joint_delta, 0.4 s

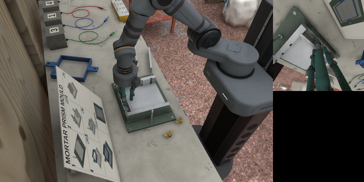R joints 44 -44 38 120 -7 26 -97, 500 -110 49, 0 0 -100, 100 0 0, 36. Torso joints 816. Base. Camera 669 530 894, -21 -61 -77, -95 31 1

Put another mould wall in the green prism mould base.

R494509427500478585473500
